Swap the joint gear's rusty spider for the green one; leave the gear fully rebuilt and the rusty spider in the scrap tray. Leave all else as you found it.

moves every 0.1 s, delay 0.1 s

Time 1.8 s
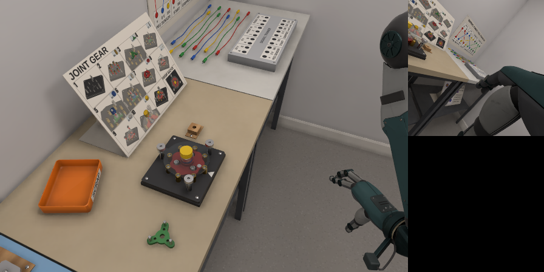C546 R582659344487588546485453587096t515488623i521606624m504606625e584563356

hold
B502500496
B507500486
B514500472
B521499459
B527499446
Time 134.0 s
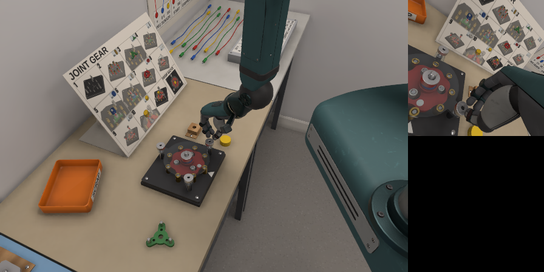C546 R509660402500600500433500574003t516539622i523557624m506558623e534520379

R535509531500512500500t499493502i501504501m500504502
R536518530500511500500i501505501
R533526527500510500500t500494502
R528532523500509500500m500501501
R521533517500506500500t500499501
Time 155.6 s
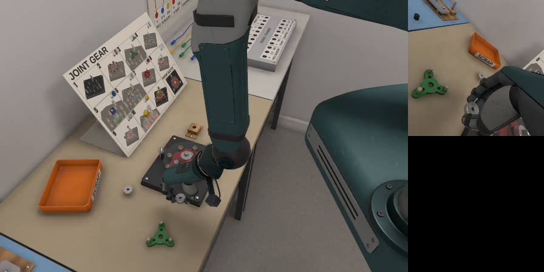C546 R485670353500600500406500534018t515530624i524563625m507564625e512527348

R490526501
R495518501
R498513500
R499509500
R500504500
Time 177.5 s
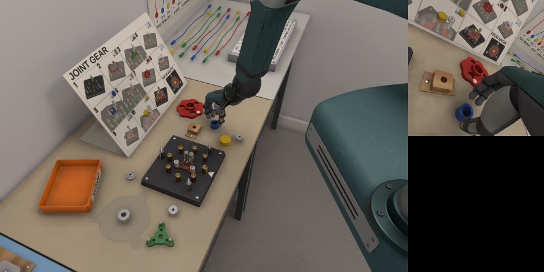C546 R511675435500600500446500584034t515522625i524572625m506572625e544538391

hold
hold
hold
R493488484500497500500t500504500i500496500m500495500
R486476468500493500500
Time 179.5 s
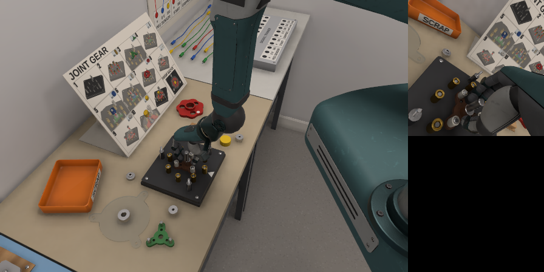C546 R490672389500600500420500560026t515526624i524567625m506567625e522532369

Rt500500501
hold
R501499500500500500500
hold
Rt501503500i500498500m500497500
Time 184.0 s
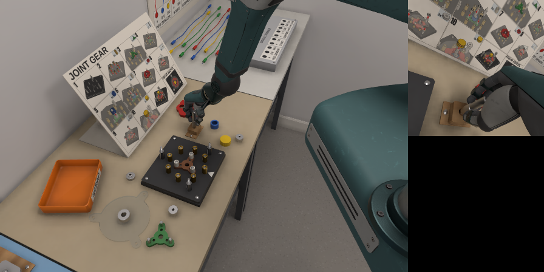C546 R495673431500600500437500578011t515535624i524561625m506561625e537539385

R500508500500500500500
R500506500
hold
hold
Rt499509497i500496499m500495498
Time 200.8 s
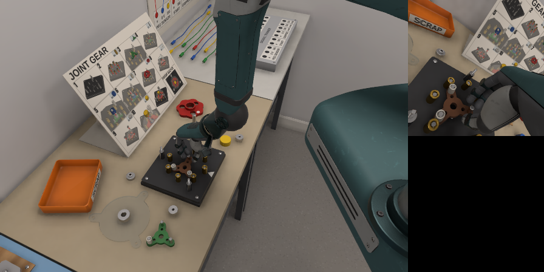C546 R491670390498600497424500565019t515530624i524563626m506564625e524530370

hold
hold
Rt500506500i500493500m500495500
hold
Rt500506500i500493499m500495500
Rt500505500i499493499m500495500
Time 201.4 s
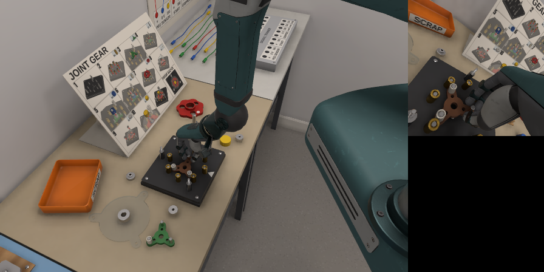C546 R491671390498600497424500565009t515535625i524557626m506560625e523531370

Rt500505500i500494500m500495500
Rt500505500m500494500
R501500501t500501500m500499500
Rt500504499i499498499m500498499
R501501503501499499500t500504498m500498498
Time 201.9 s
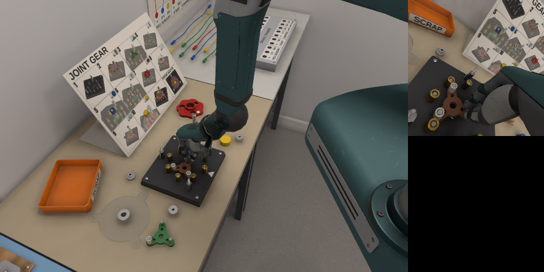C546 R491671390498600498424500565000t515538625i524551626m507555626e524531371

R502501504502498499500t500506498i499497499m500496498
R502501505502498499500
R502501505501498499500
R502501505501499499500
R502501505501499499500
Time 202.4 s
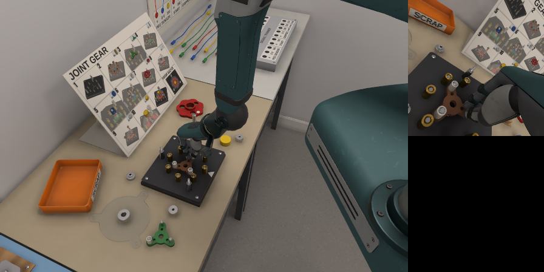C546 R492671392500600500422500563000t516540624i524549625m507555626e524531371

R501501504501498499500
R501501503501498499500
R501500503501499499500
R501500503
hold
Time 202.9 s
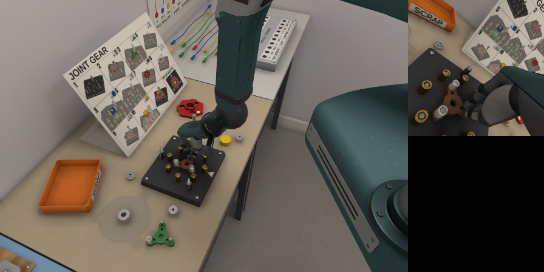C546 R493672394502600502421500561000t515540624i524550625m507555626e525532372

hold
hold
R500500500502498499500
R499500500502496499500
R499500500502497499500
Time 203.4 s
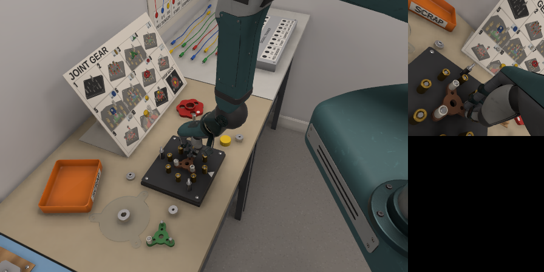C546 R493672395502600503419500559000t515540624i524550625m507555626e525532373

R500501501
R500502501
R500502500
R500502500
R500502500
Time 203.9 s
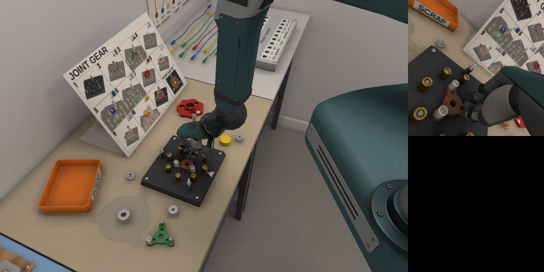C546 R492673395503600504418500558000t515540624i524550625m507555626e525533372

R500502500
R501502500
hold
hold
hold
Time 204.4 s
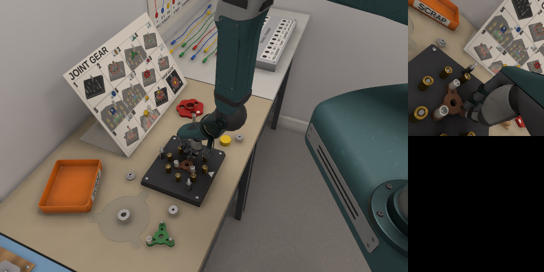C546 R493674395503600505418500558000t515540624i524549625m507555626e525533373

R500500500t500503499i499500500m499498499
R500499500t500498500i501506501m500502500
Rt500492500i501511500m500507499
R500498500t500490500i502514501m500508499
Ri500511500m500507500
Ri499505500m500503501
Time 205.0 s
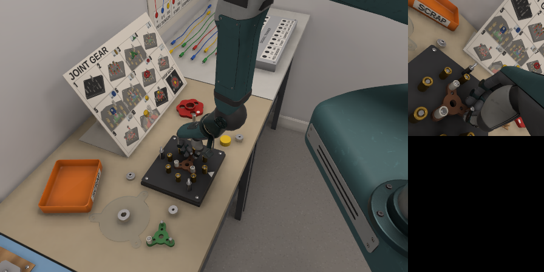C546 R492673395503600504418500558014t515532624i525561626m506562625e525533373

R500499500m500501500
R500498500
R500496500
R500494500
R500492500
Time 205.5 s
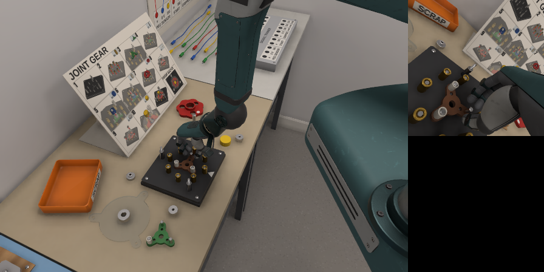C546 R492672395503600504418500558019t515530624i524564626m506564625e525532372

R501490499
R502487491499500500500
R502485483498500501500
R504491472497500502500
R505501468497500502500
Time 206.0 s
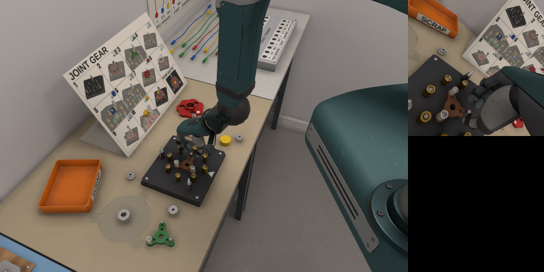C546 R493666390502600503418500558019t515530624i524564626m506564625e525526370

R503513477
R501520490499500501500
R500518498
R500513500
R500507499
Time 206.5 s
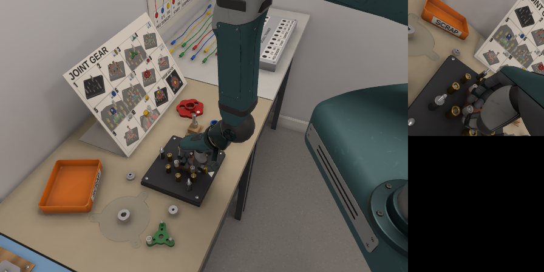C546 R494673382500600500418500558019t515530624i524564626m506564625e521531368

hold
hold
hold
Rt500505500i500494500m500495500
hold
Rt500505500i500494499m500495500
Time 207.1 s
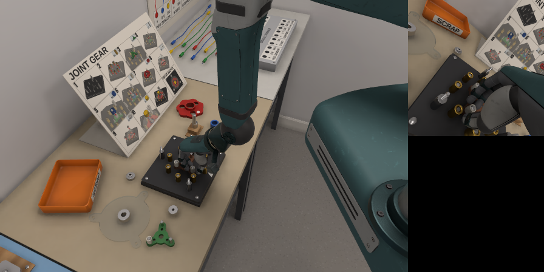C546 R494674382500600500418500558014t515532624i524561626m506562625e521533368

Rt500504500i500493499m500495500
Rt500504500i500494500m500501500
Rt500502500i500501500m500501500
Rt500504499i499500499m500497499
R500499500t501507497i499497498m500494498
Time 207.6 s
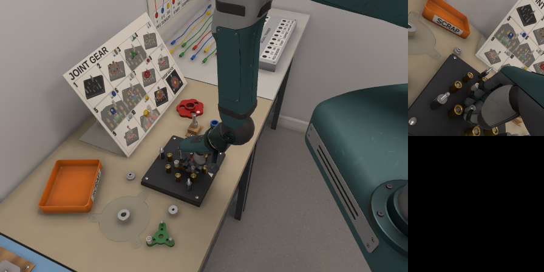C546 R494674382500600500418500558007t515536625i524557626m507560626e521533368

R500498500t501505498
R500497500t501505498
R500495500
R501494500
R501494500
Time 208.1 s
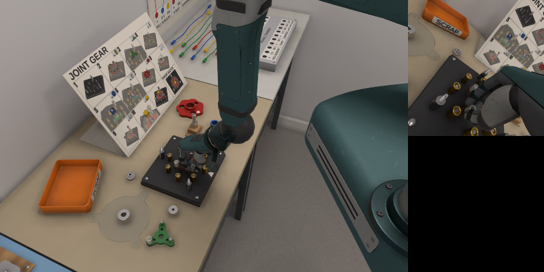C546 R494672382500600500418499558005t515537624i524556625m507558625e521532368

R501494500
R500494500
R500494500
R500494500
R500494500
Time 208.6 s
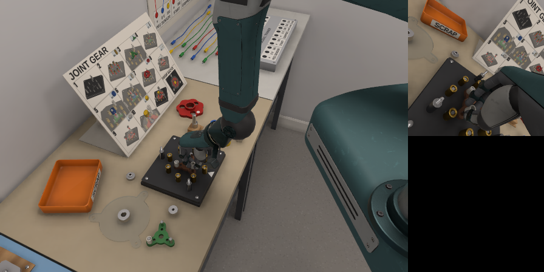C546 R494669382500600500418499558005t515537624i524556625m507558625e521529367

R500496500
hold
hold
R499493498
R498485494500498500500
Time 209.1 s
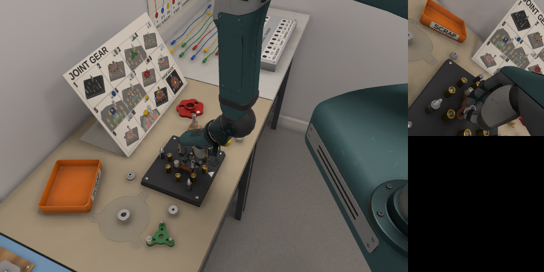C546 R494668382500600500418500558005t515537624i524556625m507558625e522527367

R492483483500495500500
R487486471501491500500
R481492462501488500500
R479498456501487500500
R478504454501487500500
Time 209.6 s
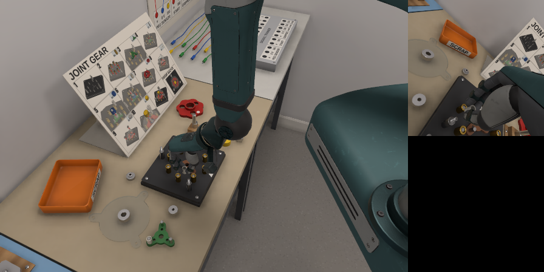C546 R487661369500600502411499546005t515537624i524556625m507558625e519521359

R479509454501487500500t500506498i499498499
R479513456501487500500
R481516459501488501500t500507498i499497499m499495498
R485518467500491501500t500508498
R490517476500494500500
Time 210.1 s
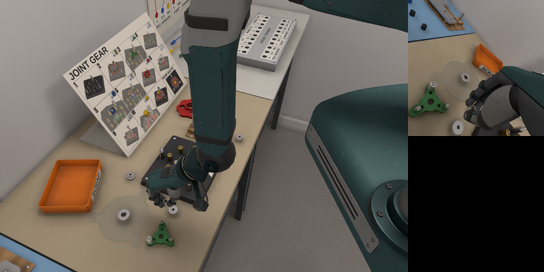C546 R477667348499600503403498524005t515537624i523556625m506558625e510526343

R494515487500497500500t501509497
R497512494t500505498i500498499m500496498
R500507497
R500502498500500501500
Rm500497499
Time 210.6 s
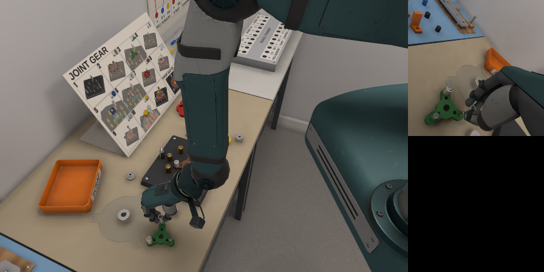C546 R474674343499600503402498520005t515537624i524555625m506558625e508533339

hold
hold
R501501501
R501503501
R501505501
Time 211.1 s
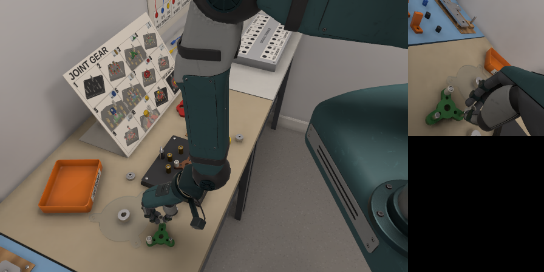C546 R475674343498600503402497520005t515537624i524555625m506558625e508534339

R500507500
R500505500
hold
hold
R500504500
